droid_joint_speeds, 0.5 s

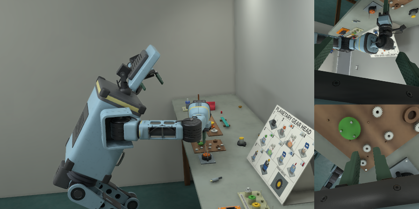R joints 119 24 -85 94 -93 93 20, 529 -80 851, 0 2 -100, 76 -65 -1, 24. L joints 117 58 -26 136 119 -81 13, 325 152 1153, 29 -73 -62, 95 29 12, 110. Torso joints 327. Base. Camera -54 -1865 1645, 18 94 -29, 97 -21 -8

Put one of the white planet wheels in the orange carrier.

[-0.02, -0.01, -0.01, -0.01, -0.02, -0.01, 0.00, 0.78, 0.00, 0.00, 0.00, 0.00, 0.00, 0.00, 0.00, 0.00, 0.000, 0.000, 0.000, 0.000]
